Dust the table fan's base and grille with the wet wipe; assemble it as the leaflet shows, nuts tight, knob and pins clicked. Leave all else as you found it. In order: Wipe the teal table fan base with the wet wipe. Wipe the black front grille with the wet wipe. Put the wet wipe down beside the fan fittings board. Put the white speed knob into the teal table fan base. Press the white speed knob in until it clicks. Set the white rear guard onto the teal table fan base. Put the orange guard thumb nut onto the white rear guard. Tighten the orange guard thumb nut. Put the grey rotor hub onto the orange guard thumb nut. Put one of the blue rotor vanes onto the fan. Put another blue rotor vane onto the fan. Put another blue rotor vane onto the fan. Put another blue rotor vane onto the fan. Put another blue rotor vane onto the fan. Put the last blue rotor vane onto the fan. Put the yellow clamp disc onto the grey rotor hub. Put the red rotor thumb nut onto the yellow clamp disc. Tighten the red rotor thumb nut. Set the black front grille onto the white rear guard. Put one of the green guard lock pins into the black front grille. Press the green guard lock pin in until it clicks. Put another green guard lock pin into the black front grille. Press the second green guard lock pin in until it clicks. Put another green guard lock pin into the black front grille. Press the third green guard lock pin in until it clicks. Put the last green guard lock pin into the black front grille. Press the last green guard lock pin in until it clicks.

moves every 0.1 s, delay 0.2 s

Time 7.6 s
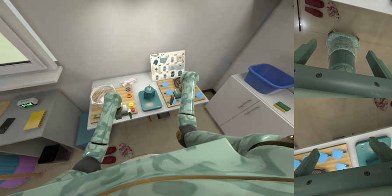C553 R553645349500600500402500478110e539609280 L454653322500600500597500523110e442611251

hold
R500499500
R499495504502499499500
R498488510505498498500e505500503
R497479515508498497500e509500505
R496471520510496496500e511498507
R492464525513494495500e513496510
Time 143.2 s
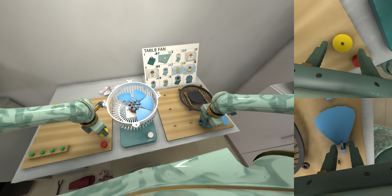C553 R576640309500600501519501402026e627546274 L434636296501600501582500443067e375555263

hold
hold
hold
hold
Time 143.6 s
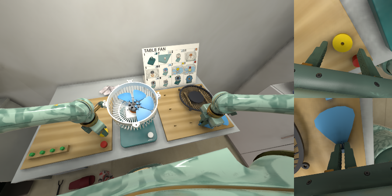C553 R576640309500600501519501402008e627546274 L434636296500600501582500443067e375555263

R500499500
R500494500
R499487500500501500500
R491477500500505500500
R481470500500511500500
R467464501500520500500e493493518
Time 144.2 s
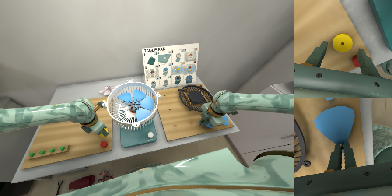C553 R576636309500600501517501401008e627545273 L434635296500600501582500443067e375555263

R454461501500527500500e484494533
R448459502500530499500e478491543
R447460500499531500500e472487546
R447460501499532501500
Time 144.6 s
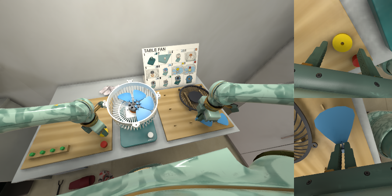C553 R563622310499600502491502400008e624543280 L434636296500600501582500443067e375555263

R448461501499532500500
R447460501500532500500
R446459501500532501500
R446459501500532501500
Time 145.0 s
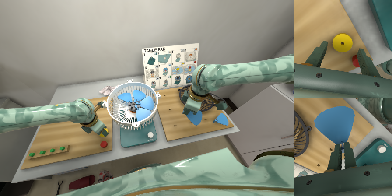C553 R540605310500600501447501415008e610536299 L434636296500600501582500443067e375555263

R446461501500532501500
R445467501500532501500
R443474501500532501500
R439483502500532501500
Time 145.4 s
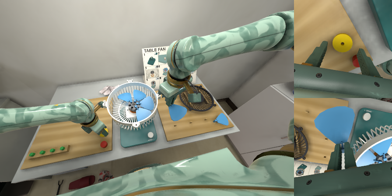C553 R517588310500600501414500448008e588519312 L434636296500600501582500443067e375555263

R437492502500531501500
R440502502500531501500
R447512502500531501500
R468530501501526502500
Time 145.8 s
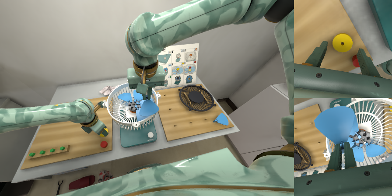C553 R488580311500600500400500498008e554506315 L434636296500600501582500443067e375555263

R488543501501519502500
R499532501500510502500
hold
hold
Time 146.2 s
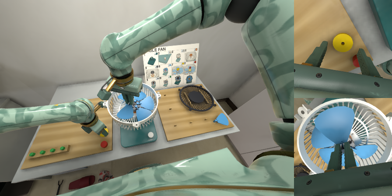C553 R477591311500600500405500530008e544509315 L434636296501600501582500443067e375555263

R501500500500500500500
hold
hold
R500500500
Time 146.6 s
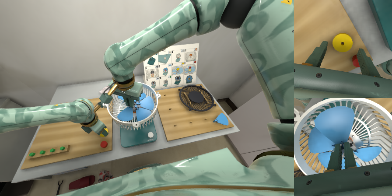C553 R477594311499600500406499533008e543511316 L434636296501600501582500443067e375555263

R500500500
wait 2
R500503500
R500507500500501500500
R500509499
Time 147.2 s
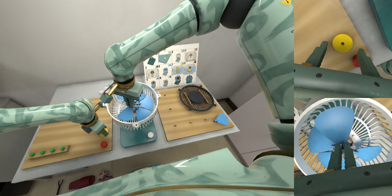C553 R477594311499600500406499533008e543511316 L434636296501600501582500443067e375555263

R501509499
R501509500
R500508500
R500507500
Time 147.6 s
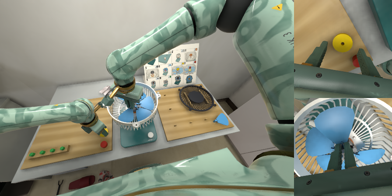C553 R477599311499600500406499534008e542514317 L434636296501600501582500443067e375555263

R500507499
R500506499
R500504500
R500502500
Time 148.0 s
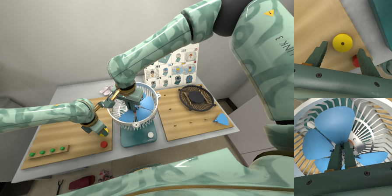C553 R477601311499600500406499534008e542515317 L434636296501600501582500443067e375555263

hold
hold
R501502500500500500510
R501502500500500500506
hold
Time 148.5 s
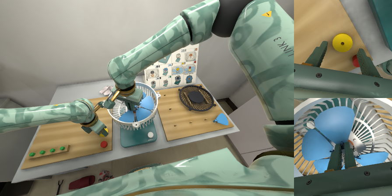C553 R477602312499600500406499534008e542516317 L434636296501600501582500443067e375555263

hold
R500496499
R500489499
R500477500500497500500
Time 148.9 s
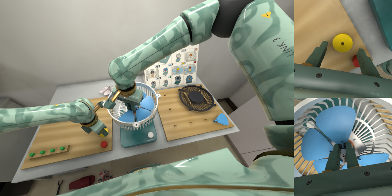C553 R477602312499600500406499534014e542516317 L434636296501600501582500443067e375555263

R501463500500492500500
R512462499500486500512
R531473499500479500500
R549486501500475500500
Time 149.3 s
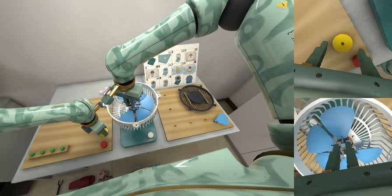C553 R477593312499600500404499528014e544511316 L434636296501600501582500443067e375555263

R560495501500474500500
R566499501500473500500
R567500500500473499500
R566501500500473499500
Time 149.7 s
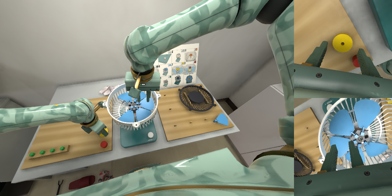C553 R495585312498600501400498495026e565509315 L434636296501600501582500443067e375555263

R565501500500474499500
R565504500499474498500
R563508500500474498500
R560515500500473499500
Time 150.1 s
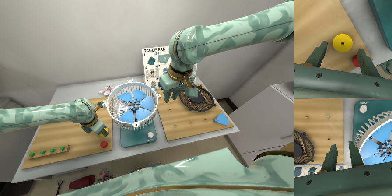C553 R523585312497600501410498457026e595517307 L434636296501600501582500443067e375555263

R558523500500473499500
R556530501500473499500
R554536500500474499500
R552540500500474498500
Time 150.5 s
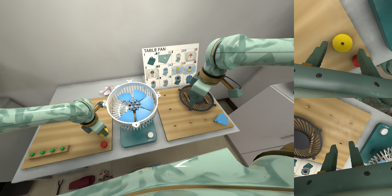C553 R549591313498600501433499425026e618530289 L434636296501600501582500443067e375555263

R552542500501473498500
R551543500501473499500
R551543500500474499500
R550542500500474499500
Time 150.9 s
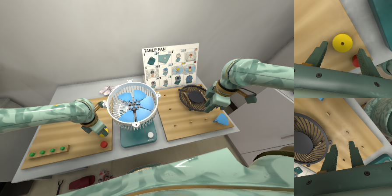C553 R574610313499600501472501404026e630542266 L434636296501600501582500443067e375555263

R549540500501475500500
R542533500501479500500
R529523499501485499500
R516513500501491499500
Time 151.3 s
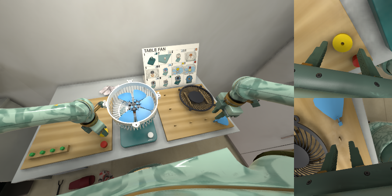C553 R592625314499600501505501400026e632543259 L434636296501600501582500443067e375555263

R507506500
hold
hold
hold
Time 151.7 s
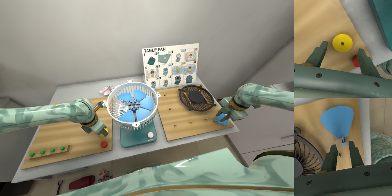C553 R601632314499600501520501402026e632544257 L434636296501600501582500443067e375555263

hold
R500499499
R499499499
hold
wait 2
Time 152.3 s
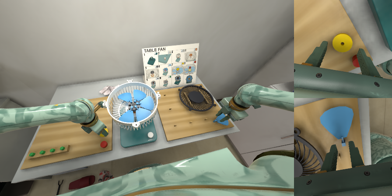C553 R601632314500600502519502402026e632544257 L434636296500600501582500443067e375555263

R500507499
R500514499499500500500
R501517499
R501515500500501500500
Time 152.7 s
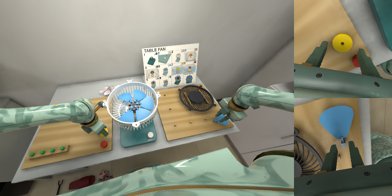C553 R601635314500600501519501402026e632544259 L434636296500600501582500443067e375555263

R500509500
R500503499500500500474
hold
hold
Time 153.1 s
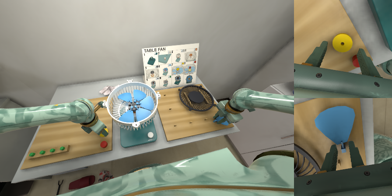C553 R601640314500600501518501402026e631544262 L434636296500600501582500443067e375555263

hold
hold
R500495500
R499488500
R494479499500496500500
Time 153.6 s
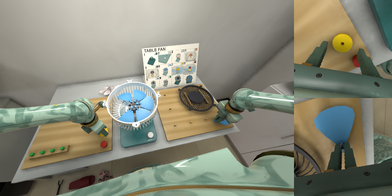C553 R601639314500600501519501402008e631544262 L434636296500600501582500443067e375555263

R487471499500489500500
R473464500500479500500
R461459501500470500500
R455458501500466500500
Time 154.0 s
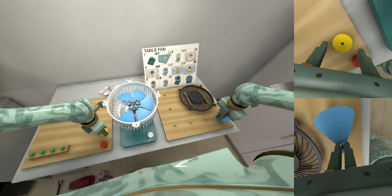C553 R595627314499600501535501406008e632543258 L434636296500600501582500443067e375555263

R454458501499465500500
R453457501499464500500
R452457501500463500500
R452457501500463501500
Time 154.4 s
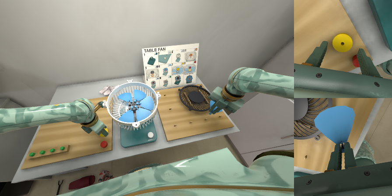C553 R575609314500600501576501435008e629541268 L434636296500600501582500443067e375555263

R453458500499464501500
R453461500499464500500e475479545
R451464501500464500500e468477546
R449469501500465500500
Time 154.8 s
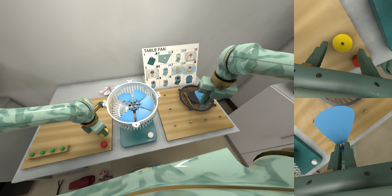C553 R558593314499600501597501477008e624538280 L434636296500600501582500443067e375555263

R446476500499465501500
R443484501499464501500
R440491501500464501500
R438496501500464501500
